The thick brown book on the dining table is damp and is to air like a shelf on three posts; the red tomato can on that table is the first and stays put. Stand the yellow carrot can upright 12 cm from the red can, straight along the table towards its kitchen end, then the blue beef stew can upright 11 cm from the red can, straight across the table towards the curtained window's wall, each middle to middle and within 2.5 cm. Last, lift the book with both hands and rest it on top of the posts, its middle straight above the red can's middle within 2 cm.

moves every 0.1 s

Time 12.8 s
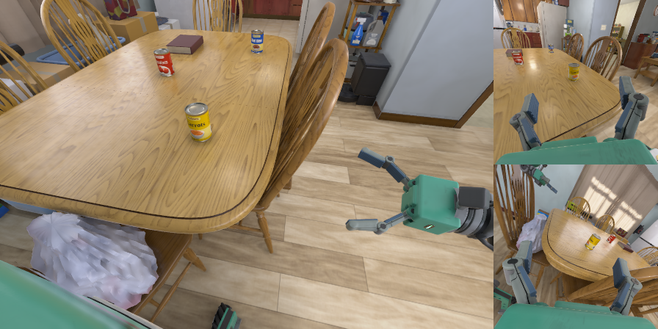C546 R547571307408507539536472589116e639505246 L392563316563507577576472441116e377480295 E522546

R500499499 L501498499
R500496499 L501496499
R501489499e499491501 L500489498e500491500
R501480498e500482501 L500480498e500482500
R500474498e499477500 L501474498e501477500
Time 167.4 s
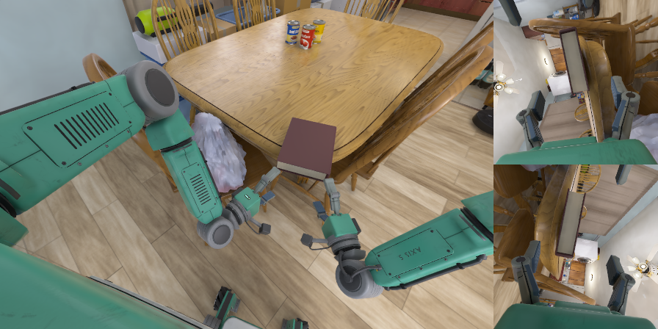C550 R553625330485500599499400500101e606554283 L521629341573504568497600497101e451555338 E520550

R504504518 L509500514
R505505524 L511500519501500499500
R506506527500501500500 L512500522501501499500
R506505526 L512501522501501499500
R506504524 L512500520501500499500
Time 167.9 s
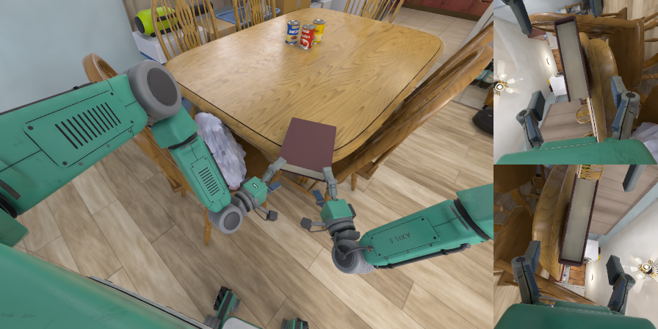C550 R556629344486500599500400500101e605555283 L527630352574501567500600499101e453554337 E520550

R505502520 L511500518
R504500516 L509499516501500500500
R504499513 L507499513
R504498511 L506498511
R502498507 L505498510
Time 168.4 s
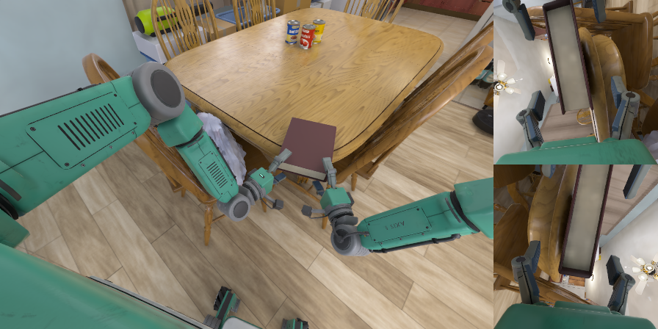C550 R558630353486500599500400500101e603556284 L532630360574500567500600500101e455555337 E520550

R501498504500500500460 L503498508
R501498501500500500460 L502499505
R500498499500500500460 L501498503
hold
R500499499500500500460 L500498500
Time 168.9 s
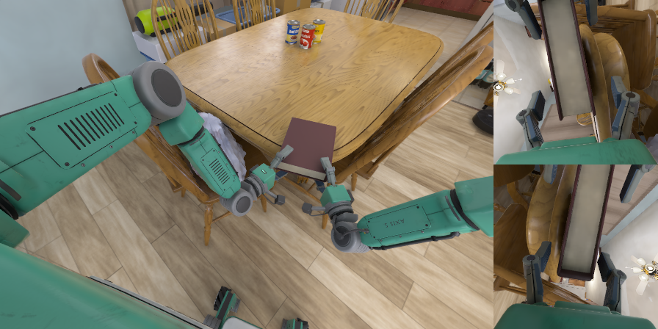C550 R558630354486500599500400500063e603555284 L533630363574500567500600500101e455555337 E520550

R500499499500500500460 L500499499500500500460
R500498499500500500460 L500499499500500500460
R500498499500500500460 L500499499500500500460
R500499499500500500460
R500499499500500500490 L499498499500500500460
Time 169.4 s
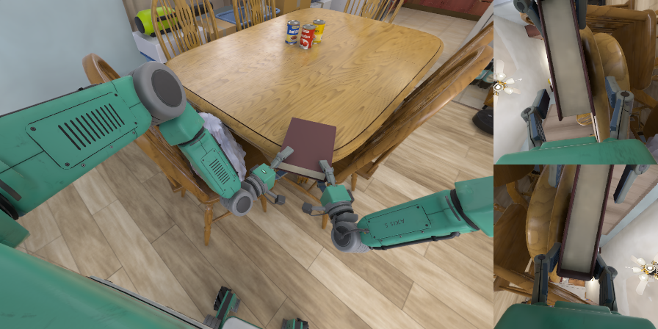C550 R558630354486500599500400500045e603555284 L533630364574500567500600500076e455555337 E520550

R500499499500500500490 L499498499500500500460
R500499499500500500490 L500498499500500500460
L500499499500500500460
L500499499500500500490
L500499499500500500490
L500499499500500500490
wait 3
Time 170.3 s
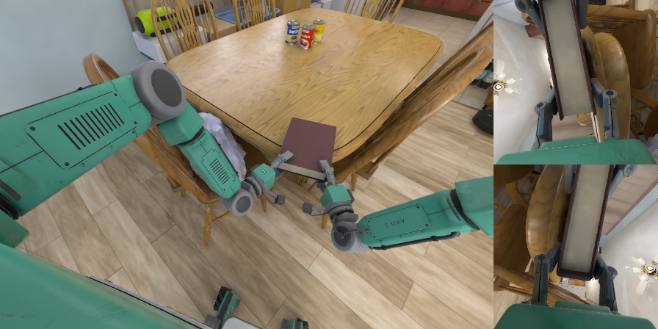C550 R558630355486500599500400500045e604555284 L533630364574500567500600500045e455555337 E520550

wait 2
R500497499 L500497499
R500493499 L500493499
R500486499 L500486500
R500478500 L500478500
R500468502 L500468502
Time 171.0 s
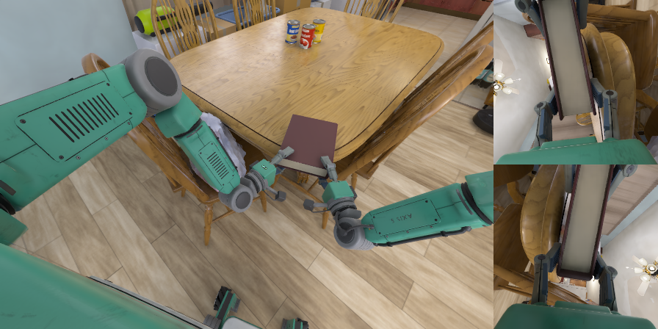C550 R558624354486502599500400502045e605551284 L533624363574502567500600498045e454550338 E520550

R501461503 L501461503
R502454505 L503454505
R503451507 L503451507
R505451511 L505451511
R508453515502499499500 L508453514
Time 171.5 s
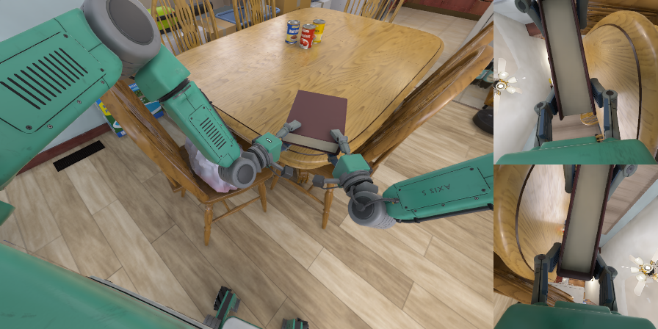C550 R560601359486502599500400502045e610532282 L535601368574502567500600498045e449531340 E520550

R512456519 L512456518502499499500
R514458522502499499500 L514458521503499499500
R515459525502499499500 L515459523
R516460526502499500500 L516460525502499500500
R517463528502499500500 L517462527502499500500
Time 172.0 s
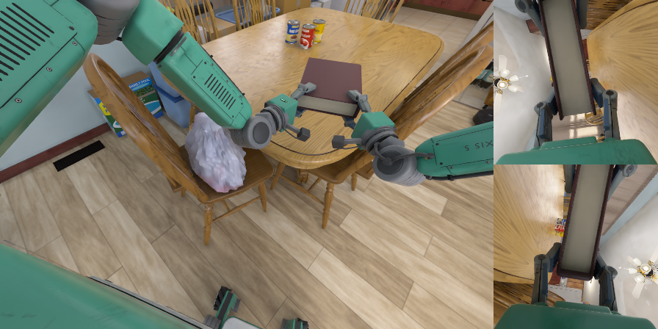C550 R569580373483501599501400501045e613515278 L543580381572501569500600499045e448515337 E520550

R517465530502499499500 L517465529502499499500
R518468533502499499500 L518468531502498499500
R519470534502499499500 L518470532
R519471535502499499500 L519471533
R518472535501499499500 L519472533502498499500
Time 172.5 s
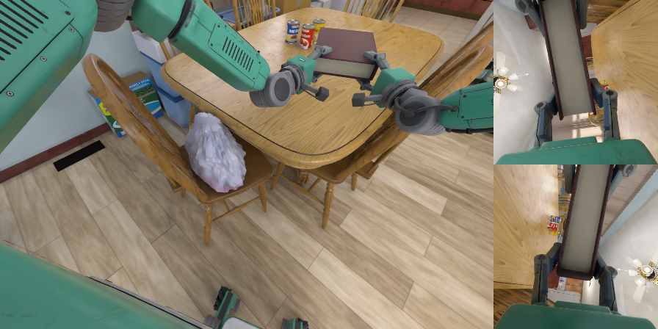C550 R578566390480501598500400501045e612510276 L552566398571501570500600499045e452510335 E520550

R516474532 L516474530
R514478526502500500500 L514478525
R509484518 L509484516
R505489510 L505489509502498500500
R502493504 L502493503
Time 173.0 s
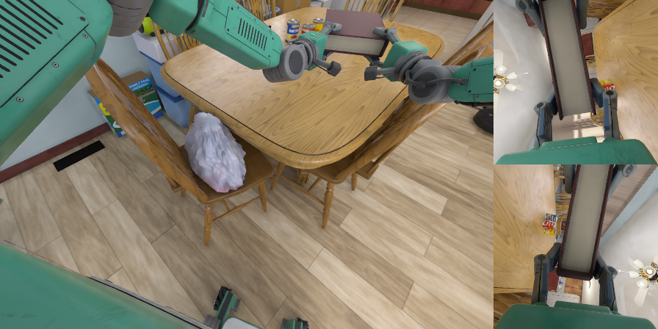C550 R585557403478501598501400501045e611512277 L559557411570501572500600499045e458511333 E520550

L500496499502499499500
R498497498501501499500
R498498498 L498498498
hold
hold
R498496498 L499496498
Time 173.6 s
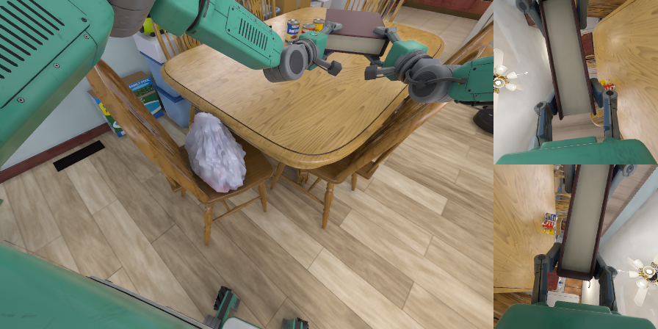C550 R585557404479501598500400501045e611512278 L559557411570501572500600499045e458512333 E520550

Re500509504 L499496497
hold
R498497498
hold
hold
B500502499
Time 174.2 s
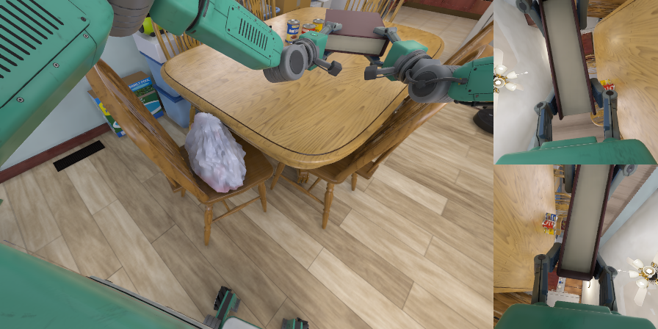C550 R585557403479501598500400501045e611513277 L559557410570501572500600499045e458512333 E520550

B499509496
B497519490
L496496499 B495530485
B494540481
B493548477
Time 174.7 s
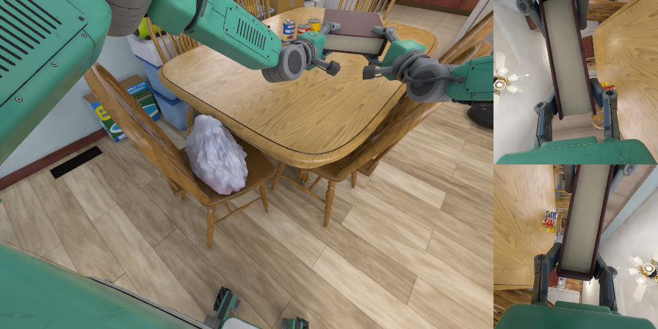C550 R583557404479501598501400501045e608512279 L557557411570501572500600499045e454512335 E520550

B492555473
B492560470
B492563468
B492566467
B491567467
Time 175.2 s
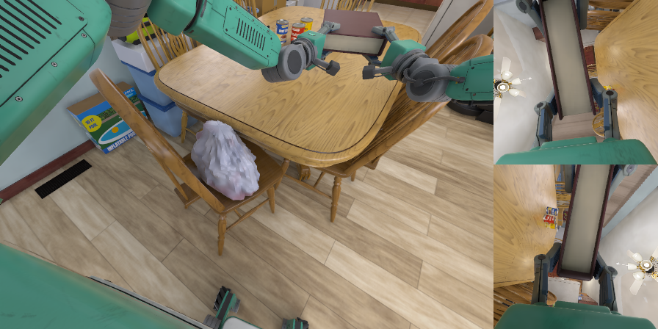C550 R584557404479501598500400501045e607512277 L558557411570501572500600499045e454512335 E520550

B491566467
B491564468
B492560471
B493555473
B494548476
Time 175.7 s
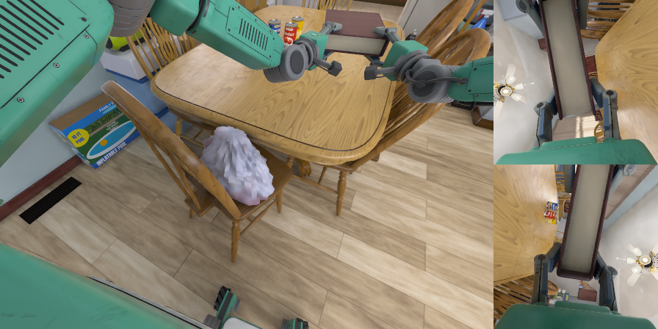C550 R585557403479501598500400501045e612513277 L559557411570501572501600499045e459512333 E520550

B494540480
B495530485
B497520490
B499510495
B499505498
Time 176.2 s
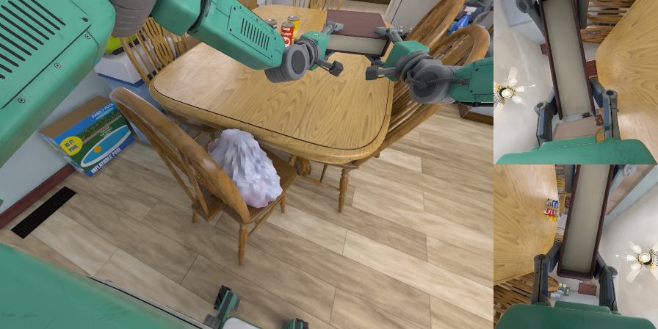C550 R586556403479501598500400501045e614513276 L560557410570500572501600499045e461512333 E520550

B499508497
B499517494
B498526491
B497535488
R489496501501500498500 B497542484
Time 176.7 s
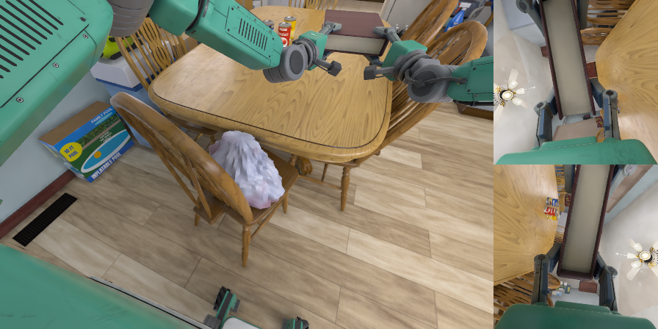C550 R584557404479501598501400501045e608513278 L558557411569501572500600499045e455512334 E520550

B497548482
L496497499502500500500 B496553480
B496557478
R498496498 L500496498 B496561476
B496565475
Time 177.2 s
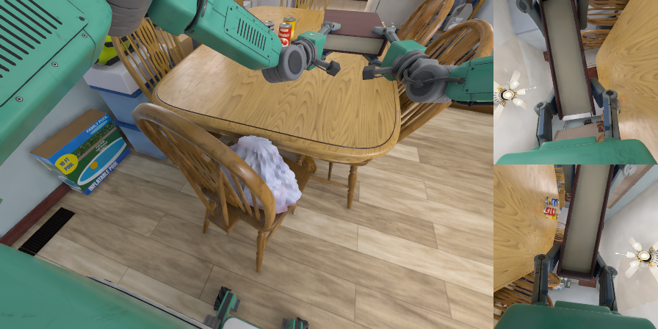C550 R584557404479501598501400501045e610513278 L558557411569501572500600499045e456512334 E520550

B495568474
B495570473
B495571473
B496570474
B496568475
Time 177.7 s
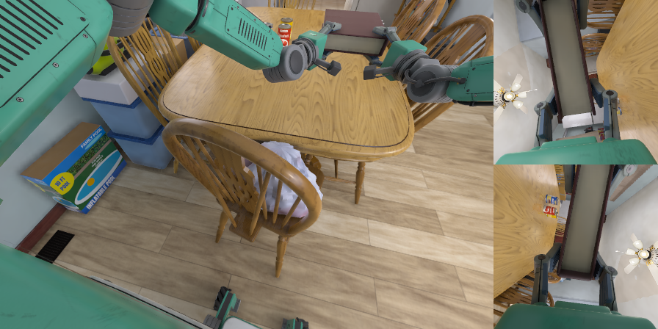C550 R585557404479501598501400501045e611513278 L559557411569500572500600499045e458512334 E520550

B496565475
B495562476
B496557478
B496552481
B497546483
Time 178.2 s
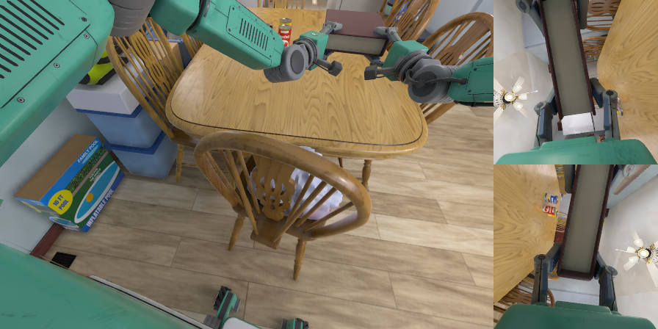C550 R585556403479501598500400501045e612513277 L559556411569500572500600499045e459512333 E520550

B497539485
B498531488
B498523491
B499515494
B499507497
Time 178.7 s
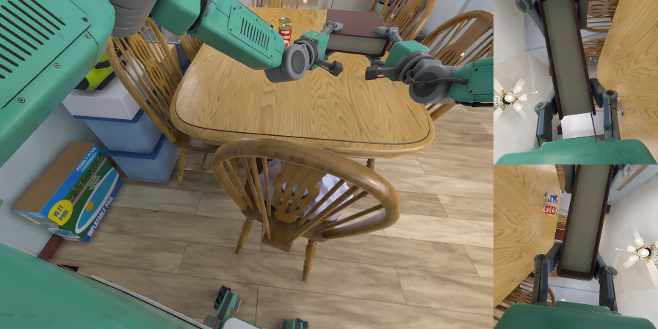C550 R586557403479501598500400501045e614513277 L560557410569500572500600499045e461512333 E520550

B500505499
B501509500
B502517499
B502526497
B503535496
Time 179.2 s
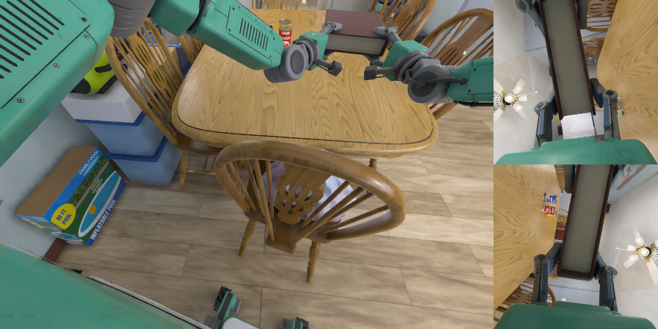C550 R584557404479500598501400501045e609513278 L558557411569501572499600499045e456512334 E520550

B504542496
B505547495
B505552494
B505556493
B506560493
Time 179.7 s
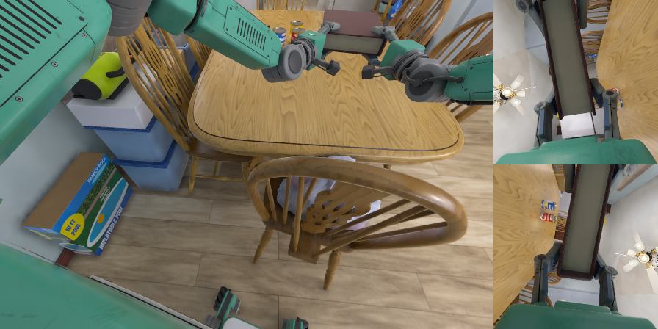C550 R584557404479501598501400501045e609513278 L558557411569501572500600499045e456512334 E520550

B506564493
B507568493
B507570493
B507571493
B507571492
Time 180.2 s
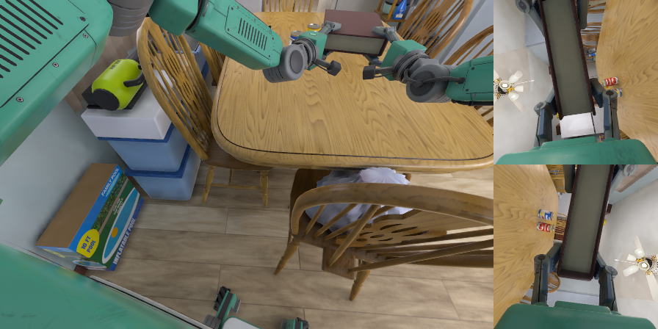C550 R584557404479501598501400501045e610513278 L558557411569501572500600499045e457512334 E520550

B507570492
B507569493
B506566493
B506562493
B505558494
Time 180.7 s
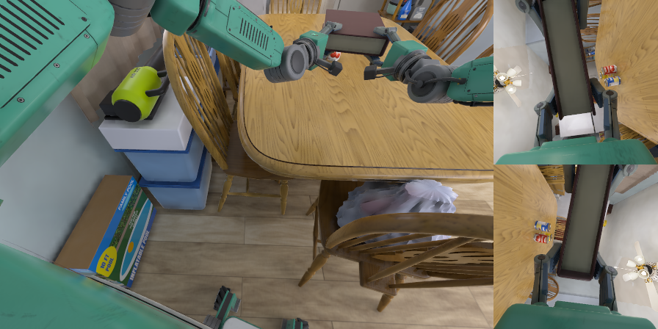C550 R585557403479501598500400501045e612513277 L559557411569500572500600499045e459511333 E520550

B505553495
B505547495
B504541495
B503534496
B502527497
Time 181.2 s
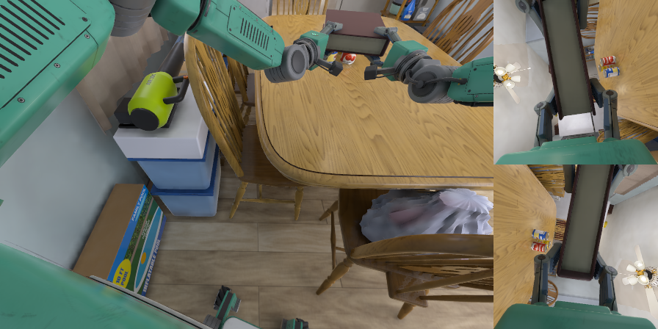C550 R586557403479501598500400501045e613513277 L560557410569500572501600499045e460511332 E520550

B502519498
B501511499
B502504500
B509502500
B521503500
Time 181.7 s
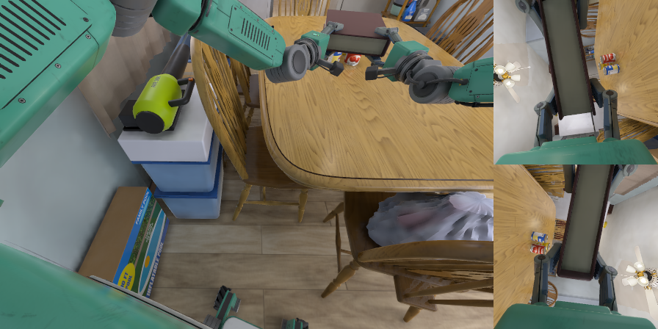C550 R586556403480500598501400501045e613513278 L560556410569500572500600499045e460512334 E520550

B535506501
B546508501
B554510501
R495497500 B559511501
B561511501
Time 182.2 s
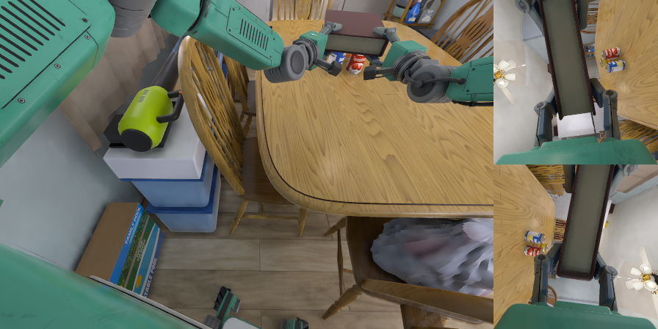C550 R585557404479501598501400501045e611513278 L559557411569501572500600499045e458512334 E520550

B559509501
B554508501
B546507500
B536506500
B524504501
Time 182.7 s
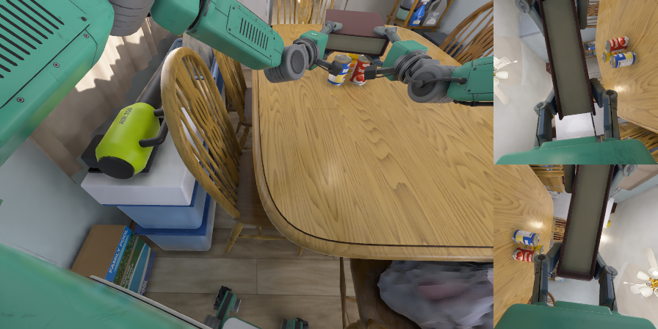C550 R585557403479501598501400501045e611512276 L559557410569501572500600499045e458511332 E520550

B511502501
hold
hold
hold
hold
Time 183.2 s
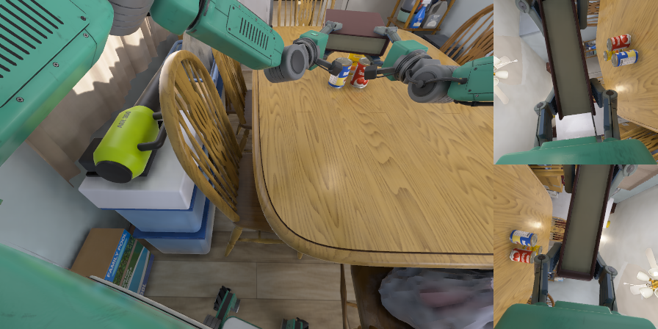C550 R585556403479500598501400501045e611512278 L559556410569500572500600499045e459511334 E520550

hold
hold
hold
hold
hold
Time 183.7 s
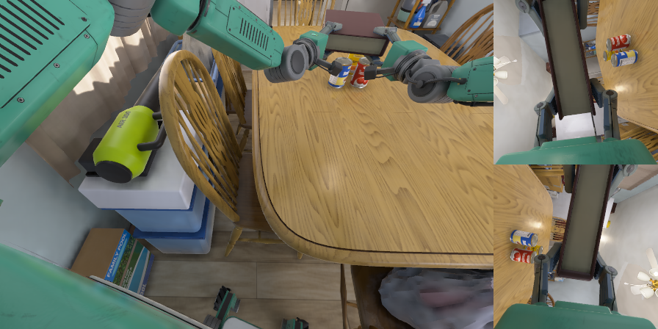C550 R585557403479501598501400501045e611513277 L559557411569501572500600499045e458511333 E520550

R499497498500500500500 L498497498501500500500
B507496500
B521490499
B534483498
B542479498
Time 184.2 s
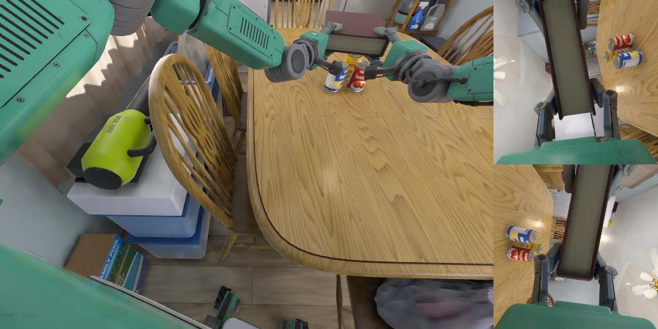C550 R586556403480502598500400502045e611512276 L560557411569501572500600498045e459511331 E520550

B543478498
L503495496 B537482498
B524489499
hold
B501501500
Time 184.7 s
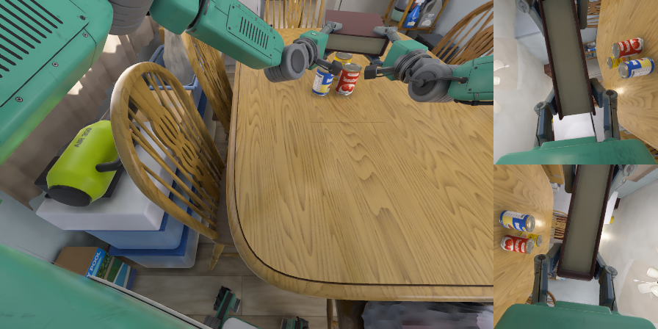C550 R584558403479501598502400502045e609512277 L558557410569502572499600498045e456511333 E520550

B500501500
R494496499502500499500 B501499500
R501500500 B502497500
B504496500
B506496500
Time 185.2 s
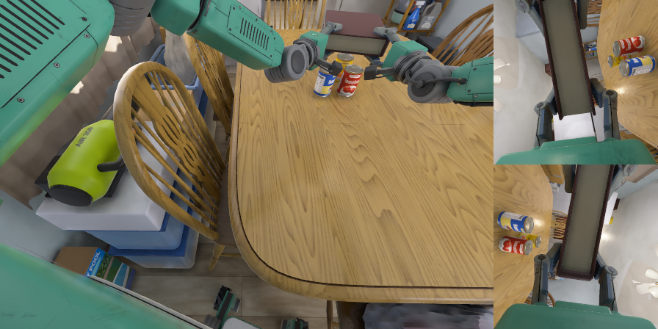C550 R585557403480501598501400501045e612512277 L559557410569501572500600498045e459511333 E520550

B506497499
B507497499
B507497500
B508497500
B508496500
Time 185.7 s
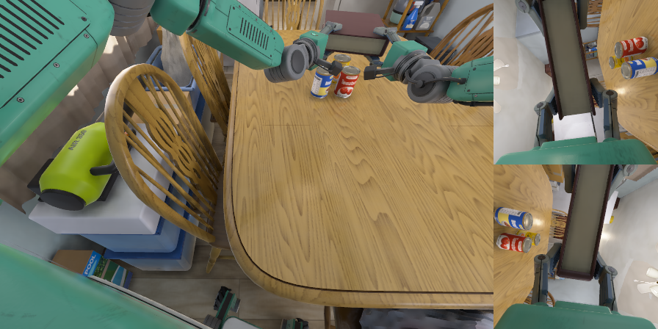C550 R585557403480501598501400501045e611512277 L559557411569501572500600499045e458511333 E520550

R498496498502499499500 B509496500
B509495500
B510495499
B510495499
B510495499
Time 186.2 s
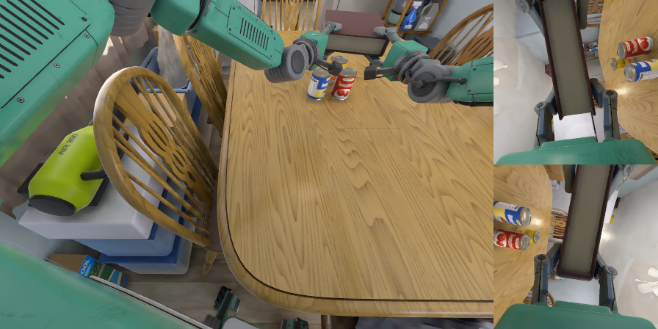C550 R585557403479501598501400501045e611513277 L559557411569501572500600499045e458511333 E520550

B509495500
B509496500
B509496500
B509496499
B509496499
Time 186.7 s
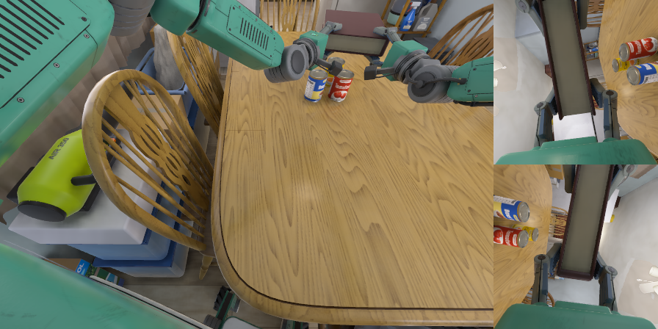C550 R585557403479501598501400501045e611513277 L559557411569501572500600499045e458511333 E520550

B508496500
B508496500
B507496500
B506497499
B505497499
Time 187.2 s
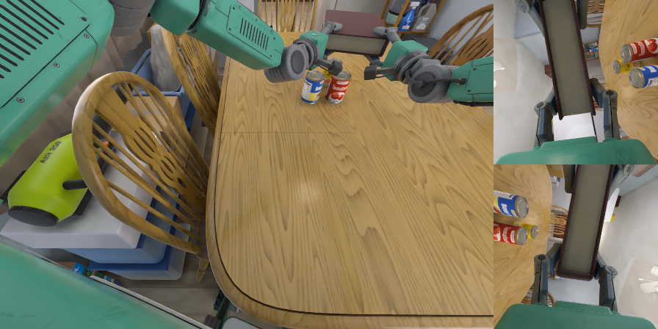C550 R585557403479501598501400501045e611513277 L559557411569501572500600499045e458511333 E520550

B505498500
B504498500
B503499500
B502499500
hold
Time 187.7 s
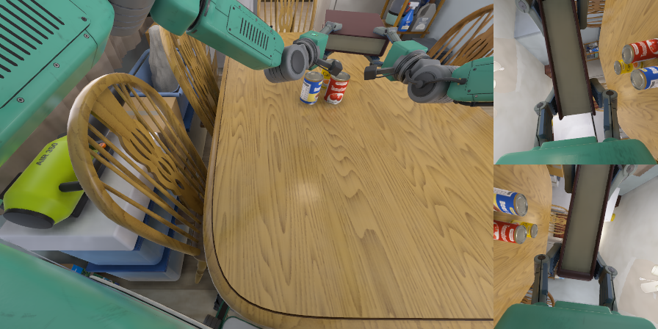C550 R585557403479501598501400501045e611513277 L559557411569501572500600499045e458511333 E520550

hold
hold
B501499500
B502499500
hold
B502499500
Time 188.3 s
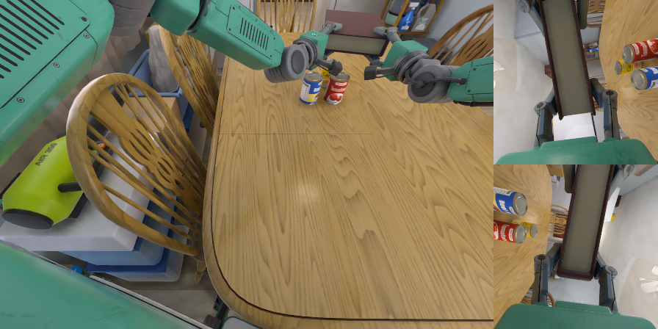C550 R585557403479501598501400501045e611513277 L559557411569501572500600499045e458511333 E520550

B503498500
B504498500
B504498500
B504498500
B504498500
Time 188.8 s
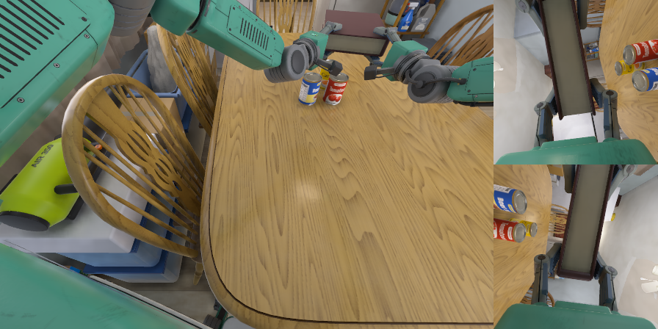C550 R585557403479501598501400501045e611513277 L559557411569501572500600499045e458511333 E520550

B504498499
B504498499
B505498500
B505498500
B505498500
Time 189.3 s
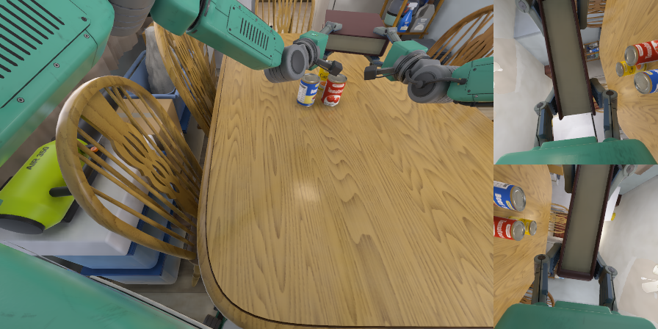C550 R585557403479501598501400501045e611513277 L559557411569501572500600499045e458511333 E520550

B505498500
B505498500
B500500500
hold
R498496496
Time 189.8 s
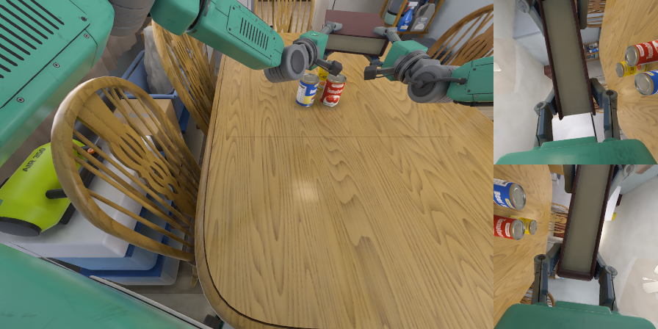C550 R585557403479501598501400501045e611513277 L559557410569501572500600499045e458511333 E520550

hold
hold
L499498499
hold
hold
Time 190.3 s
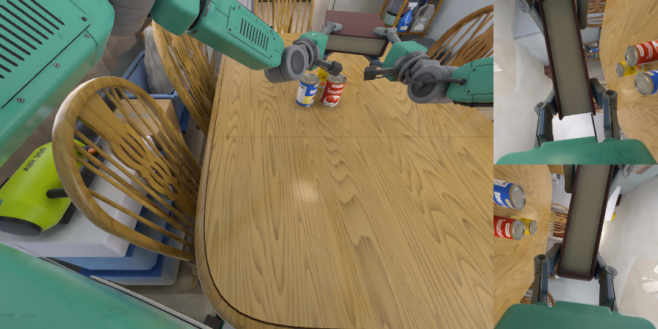C550 R585557403479501598501400501045e611513277 L559557411569501572500600499045e458511333 E520550

hold
hold
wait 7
B497501500
B495502500
B495503500
